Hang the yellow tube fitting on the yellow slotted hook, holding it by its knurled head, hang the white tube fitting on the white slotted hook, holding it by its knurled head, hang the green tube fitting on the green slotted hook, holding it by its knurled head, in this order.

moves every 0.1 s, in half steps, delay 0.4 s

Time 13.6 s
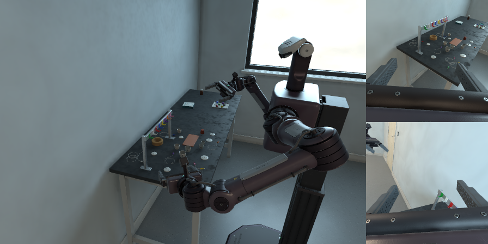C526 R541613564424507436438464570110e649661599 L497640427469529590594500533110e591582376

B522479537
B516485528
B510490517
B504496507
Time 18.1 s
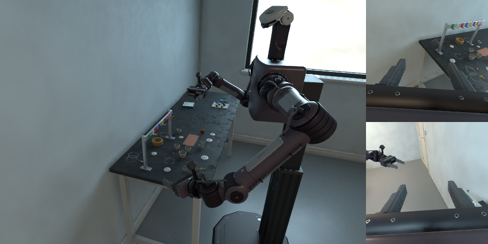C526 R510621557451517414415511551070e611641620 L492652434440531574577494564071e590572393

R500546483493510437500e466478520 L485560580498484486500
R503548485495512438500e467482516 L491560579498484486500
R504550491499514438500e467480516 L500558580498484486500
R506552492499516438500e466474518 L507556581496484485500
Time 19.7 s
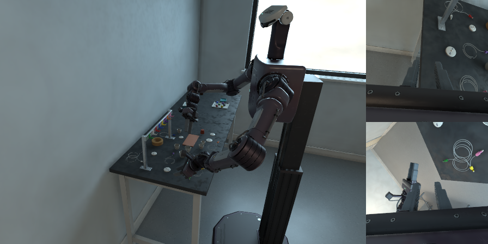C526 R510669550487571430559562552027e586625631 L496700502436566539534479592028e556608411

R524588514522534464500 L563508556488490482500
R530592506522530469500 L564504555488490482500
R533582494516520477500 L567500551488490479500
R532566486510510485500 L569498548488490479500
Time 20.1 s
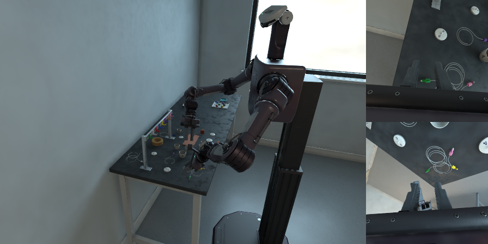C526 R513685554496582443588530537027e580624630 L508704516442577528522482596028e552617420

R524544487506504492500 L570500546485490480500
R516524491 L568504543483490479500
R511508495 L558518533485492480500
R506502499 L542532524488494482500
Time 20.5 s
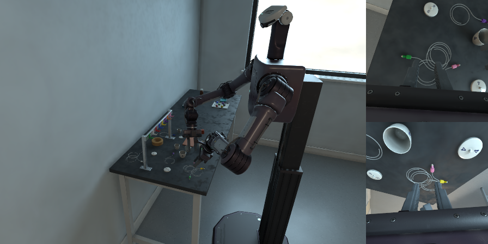C526 R519704555504589455597506522027e578628624 L522705528453587516513488598028e553629431

L519532511492496490500
L503526502
L497514498
L500502497
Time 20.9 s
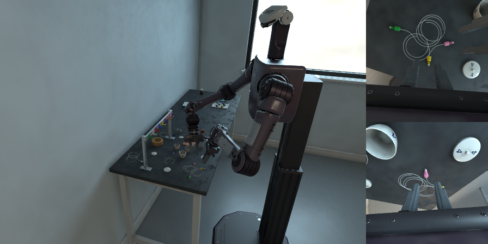C526 R522709553506590456598504521027e578630621 L535708536466594503505498600028e567644446

hold
hold
hold
hold
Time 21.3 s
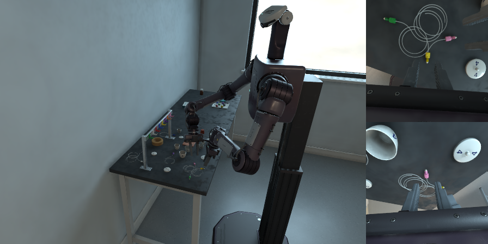C526 R521709553506590456598504521027e578630621 L536712537469595501504501600028e569646451

R501498498
L503498500
R502498497
hold
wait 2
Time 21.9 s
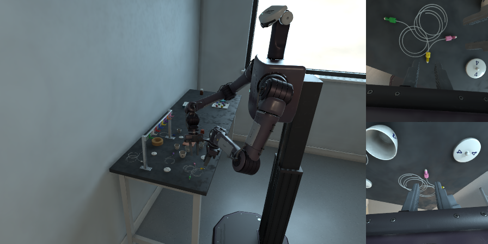C526 R521709553506590456598504521027e578630622 L536712537469595501504500600028e569646450

L498508499501500498500
L493520500
R501498498 L490528500
L489532502
L490530500
L494522498
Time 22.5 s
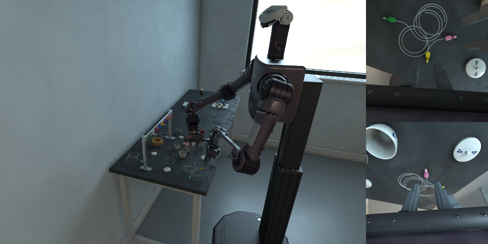C526 R521709553506590456598504521027e578630621 L536713537469595501504500600028e569646450

L497514498
L498508499
hold
L501500498
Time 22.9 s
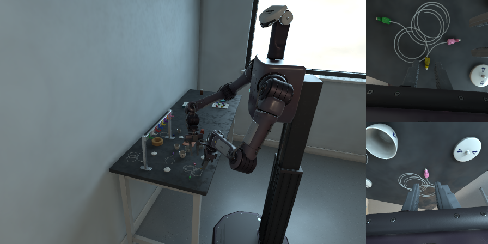C526 R521709553506590456598504521027e578630621 L533720537470595501504500600028e566645452

L501500498502500501472
hold
hold
hold
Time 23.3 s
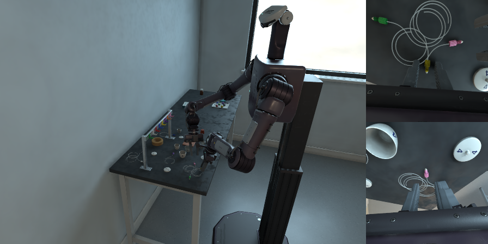C526 R521709553506590456598504521027e578630621 L532722537470595501504500600028e565645452

hold
L502500501
hold
hold
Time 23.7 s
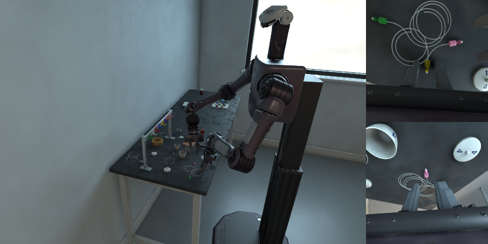C526 R521709553506590456598504521027e578630621 L532722537469595501504500600021e564645452

hold
R502504497 L502498497508500499500
R503510492501502498500 L502498494518500498500
R504520488 L501496491526500501500
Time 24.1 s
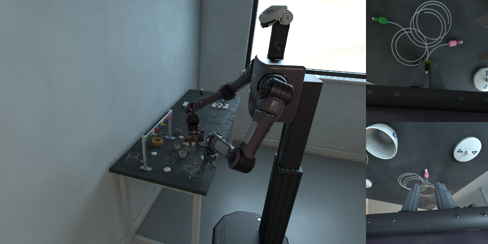C526 R521709553506590456598504521027e578630621 L532722537469595502504499600008e564645452

R503528482 L501496491529500501500
R504534481 L501496496527500499500
R504534481 L500496500521500498500
R506530485 L502496501513500499500
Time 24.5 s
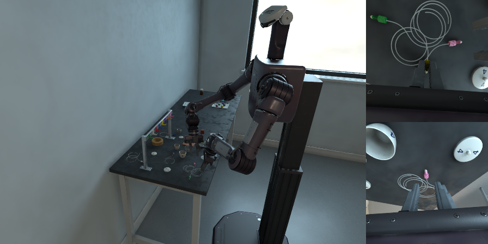C526 R521711552506590456598503520027e578630621 L532722537470595510504490599008e564644448

R504524491
R503514492
R502508494
hold
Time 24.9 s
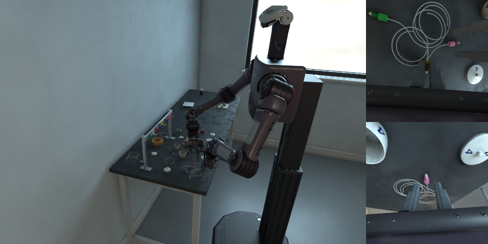C526 R522718548507590457598503520027e577633617 L532721536471592527503473596008e563640439

hold
R503498500500500500472
hold
hold
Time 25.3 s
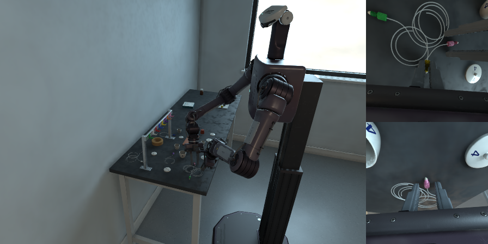C526 R522721547506590457598503520027e577634614 L533721536470591528503472596008e563639438

hold
hold
hold
hold
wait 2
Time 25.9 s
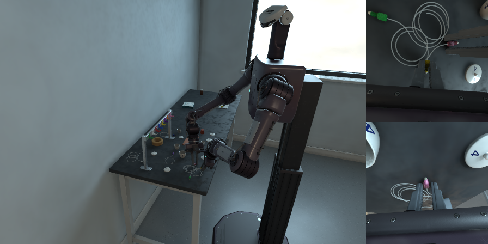C526 R522721546507590457598503520009e577634614 L532721536470591528503472596008e563639438

hold
R502498504
R505494511
R511488520
R515482528500500503500
R519474543507496507500
R522466552514490512500
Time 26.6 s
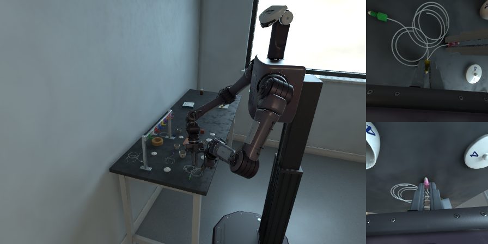C526 R522721547506590457598503520008e577634615 L532721536470591528503472596008e563639438

R526456564519482518500 L503500500
R528450576526476523500
R532446586531474522500
R533444592534474521500
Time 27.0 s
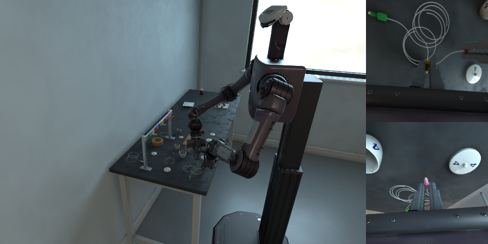C526 R525717555504592460597506523008e581632621 L532721536470591528503472596008e563639438

R535444593532474520500
R535444593532474517500
R537446594533474516500
R536448596536474515500
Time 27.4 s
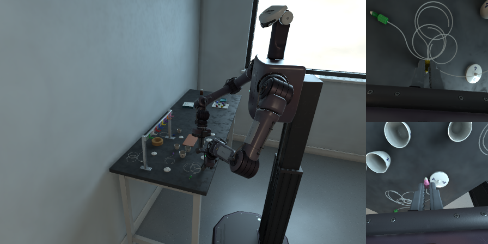C526 R532706573494598480590515541008e589624634 L533721536470591528503472596008e563639438

R537454597538474512500
R537460597539474510500
R536464598540476509500
R537466597539476508500
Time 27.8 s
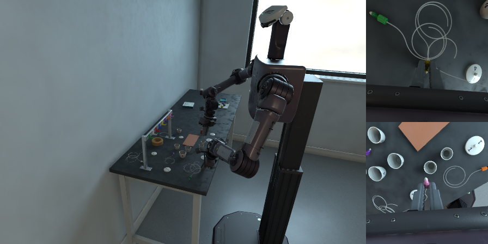C526 R539693594482598502577513562008e599610646 L533721536470591528503472596008e563639438

R538468595535478505500
R539470591529482503500
R534474580518490503500
R529476567508496503500
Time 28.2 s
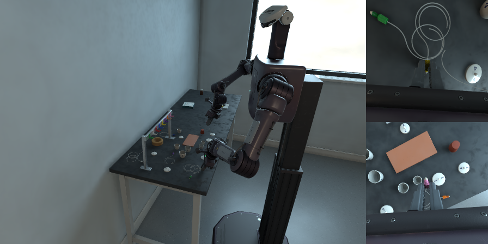C526 R547685616472592526563498577008e611595652 L533721536470591528503472596008e563639438

R522482549
R516486536
R511492522
R508496510
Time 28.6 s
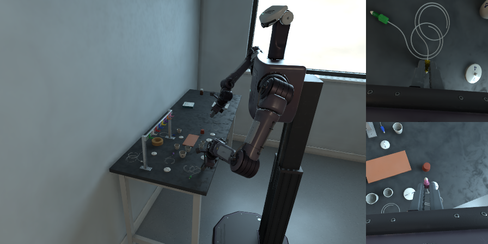C526 R555679635467586539555484582008e623575654 L533721536470591528503472596008e563639438

hold
hold
hold
hold
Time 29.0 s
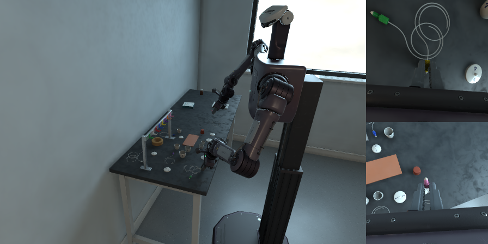C526 R558677642466586539555484582008e628564652 L533721536470591528503472596008e563639438

hold
R502498497
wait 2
R499500487494504498500 L502494497
R492504473487508498500 L502490494
R484510452477514498500 L504492483498508499500
R478516433471518497500 L507496473496518499500
R472520414469520493500 L509496460496530499500
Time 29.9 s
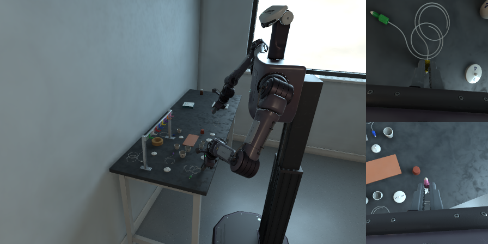C526 R558677642466586539555484582008e628563651 L533721536470591528503472596008e563639438

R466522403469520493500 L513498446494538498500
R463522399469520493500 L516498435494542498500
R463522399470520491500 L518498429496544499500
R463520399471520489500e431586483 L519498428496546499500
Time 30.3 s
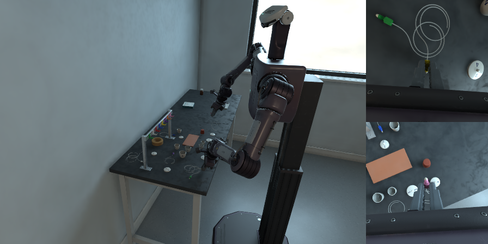C526 R555679633471592527562497578008e625571653 L533719533472592528510473596008e563638435

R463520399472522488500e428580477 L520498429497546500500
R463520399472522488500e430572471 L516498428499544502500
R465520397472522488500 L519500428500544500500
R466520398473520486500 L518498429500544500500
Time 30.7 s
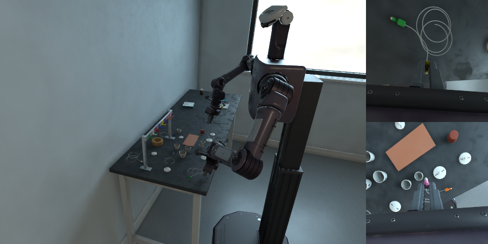C526 R546684612479597508574510567008e613591653 L536719520482593531539477589008e562629424

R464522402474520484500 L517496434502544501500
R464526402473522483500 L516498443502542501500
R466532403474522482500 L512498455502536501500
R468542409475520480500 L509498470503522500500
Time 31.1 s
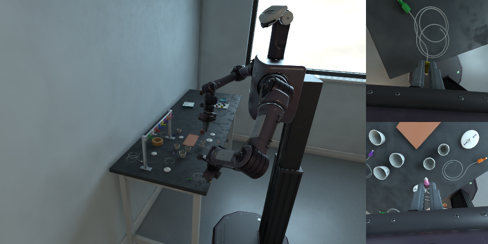C526 R538689589488599489585515551008e598607647 L540719504493594534567479571008e562619414

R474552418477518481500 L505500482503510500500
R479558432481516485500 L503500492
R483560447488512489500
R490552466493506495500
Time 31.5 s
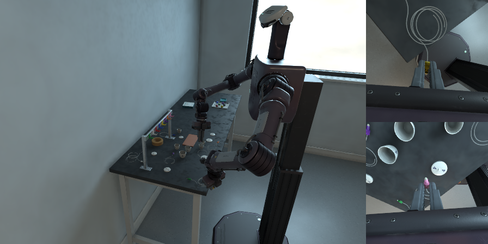C526 R530695567499596471594512533008e585619636 L543718492503593536586479547008e564611408

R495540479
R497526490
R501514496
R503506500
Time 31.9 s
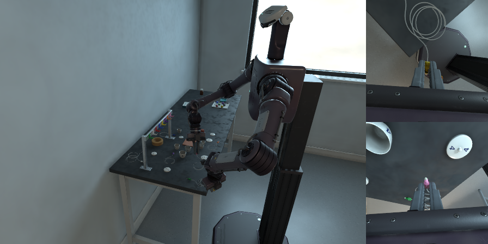C526 R524708552506590457598503521008e578628624 L543719489505593537588478542008e564610407

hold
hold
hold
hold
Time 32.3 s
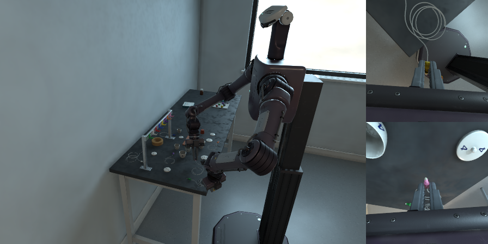C526 R523715548506590456598503520008e577630619 L543719489505593537588478543008e564610407

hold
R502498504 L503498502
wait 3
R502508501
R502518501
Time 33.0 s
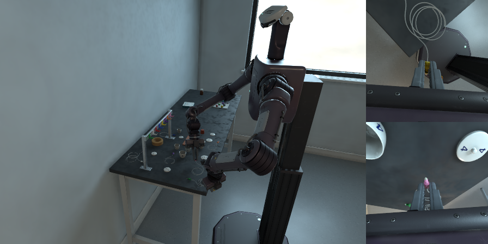C526 R523715549506590457598503520008e577630620 L543718489505593537588478543008e564610407

R502524501
R503524502
R503518502
R502510501500500500520
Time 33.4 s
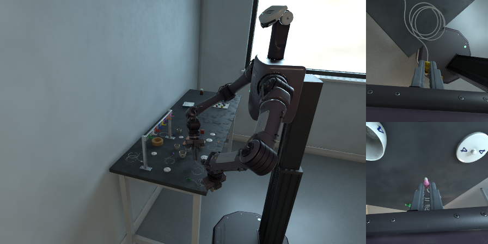C526 R523716549506590457598503520008e577631619 L543718489505593537588478543008e564610407

hold
hold
hold
hold
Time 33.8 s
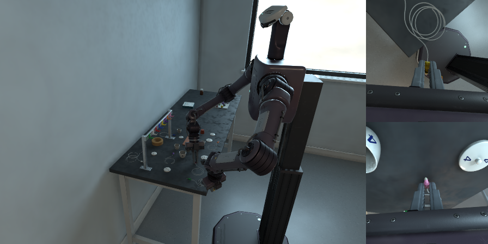C526 R523721549506590457598503520008e577632618 L543718489505593537588478543008e564610407

hold
hold
R501486508
R500470514
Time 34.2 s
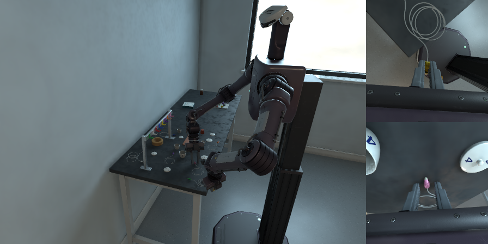C526 R523721549507590457598503520028e576632617 L543718489505593537588478543008e564610407

R498452520500496503500
R497444522503490507500
R494452501506476512500
R492470473512464518500
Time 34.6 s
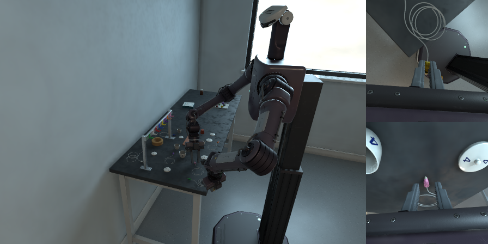C526 R523719550507590457598503520028e577632618 L543718489505593537588478543008e564610407

R487486442515456520500 L500500500
R485496421515452520500
R484500411513452519500
R484502411515452518500
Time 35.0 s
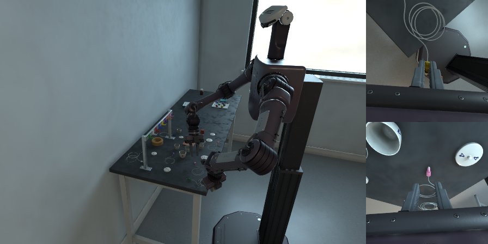C526 R521709552505592461594509533028e576628622 L543718490505593537588478543008e564610407

R485502414517450517500
R487502418516452516500
R489504432515454513500
R491508447515458510500
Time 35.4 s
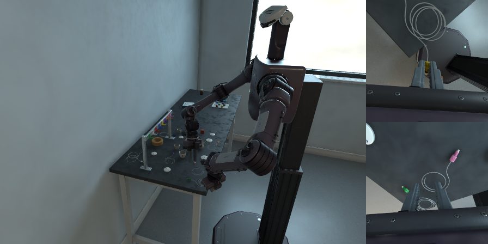C526 R517709534503596473574516565028e565627610 L543719489505593537588478543008e564610407

R495506469510474507500
R499502487502488504500
hold
R503500502500500500500
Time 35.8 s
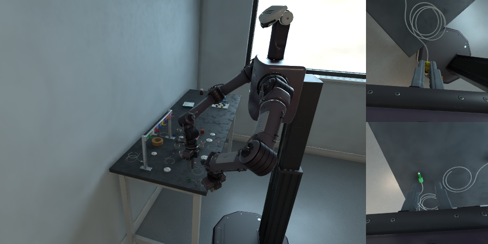C526 R514710517501599486544512589028e554624590 L543719489505593537588478543008e564610407

hold
hold
R503510500
R503522500500498503500
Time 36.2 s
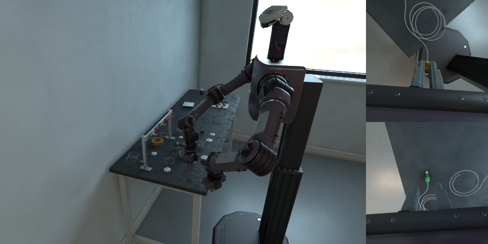C526 R513711514500599489535511593028e551622583 L543719489505593537588478543008e564610407

R504530498
R503534495500500500500
R502532497
R503524500
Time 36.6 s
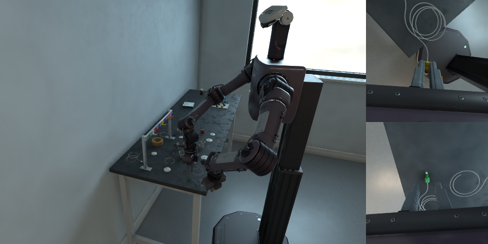C526 R513713514500599489535510593028e551622582 L543719489505593537588478543008e564610407

R503516500
R503510500
hold
hold
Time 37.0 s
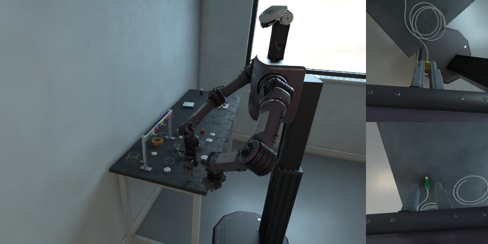C526 R514720513500599489535510593028e553624579 L543719489505593537588478543008e564610407

R503500502500500500472
hold
hold
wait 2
R502498501
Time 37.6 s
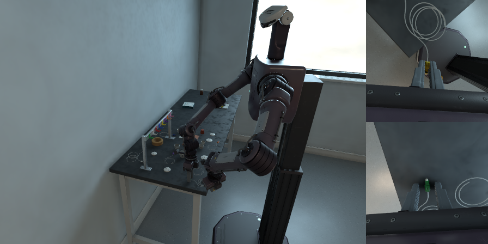C526 R514722513500599489535510593028e553625578 L543719489505593537588478543008e564610407

hold
hold
R502488501 L501488496
R502474501 L495478489497500500500
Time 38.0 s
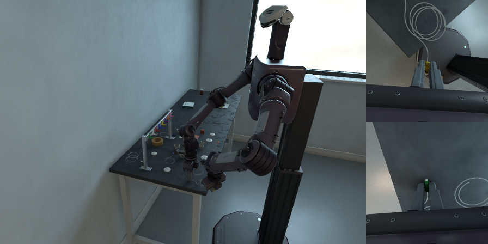C526 R514722513500599489535510593008e553625578 L543719489505593537588478543008e564610407

R502460504 L489464478492500504500
R502448504 L484452467489502509500
R504440505499508502500 L474446453484502513500
R504442508499516502500 L468446441480502515500
R506452512498528503500 L464454429477502516500
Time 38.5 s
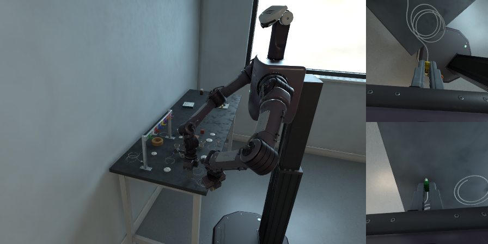C526 R514719513500599489535510593008e553624579 L542715487505593536588479543008e564608406

R506464516497540505500 L458464420477502516500
R508476520495546507500 L456474416478502514500
R511484522495546507500 L455482415478502514500
R512486525493546507500 L454486412477502516500
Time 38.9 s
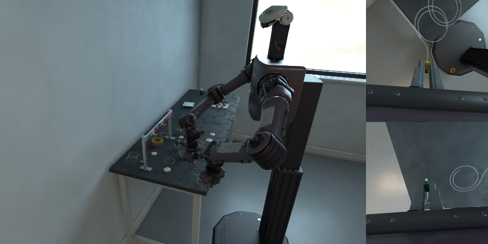C526 R514706514497599489543512590008e552622584 L536704476495597523590494543008e567599402

R511484527491546506500 L454486412477502516500
R511484527491546506500 L456484413478502514500
R511484527491546506500 L454484412478502514500
R512486528489546505500 L453484414476502513500
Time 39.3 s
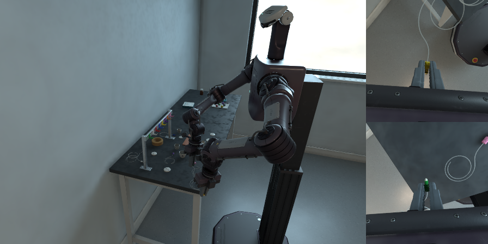C526 R516702518488599488570517570008e555625593 L525699457484599507590511541008e571591398

R511486527488546506500 L455484415475502514500
R511486527487544505500 L456482413475502514500
R512484528487542505500 L456482413476502513500
R512484528489532505500 L456482413480500511500
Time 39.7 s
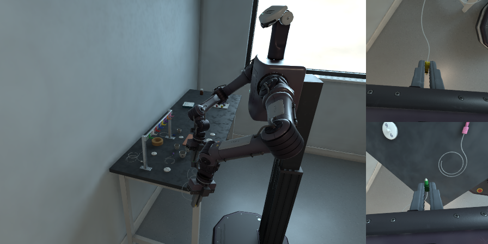C526 R517698524479597486588525539008e562629602 L515696437474596491589527537008e574586396

R512486525493520503500 L458482414484500509500
R511488522 L458484417491500506500
R511490520500502500500 L457484419
R509492516 L457484421
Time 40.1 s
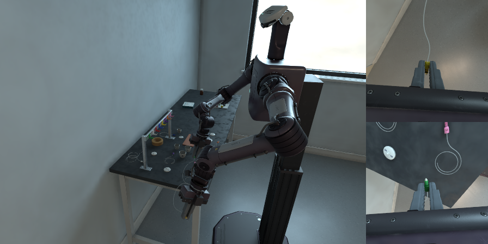C526 R520695530470594485595531506008e570632610 L504693418465590475586542529008e576583396

R506494512 L462484425
R504496508 L469486437
R504498505 L477488450
L484492464
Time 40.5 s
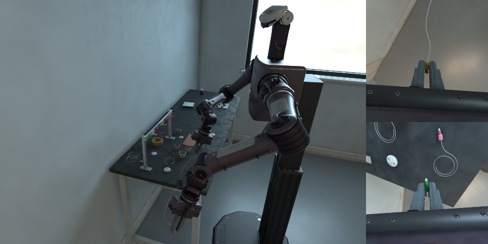C526 R521693534469594485595531500008e573632614 L494689399462587470585546527008e577582395

L489492478
L495494489
hold
hold
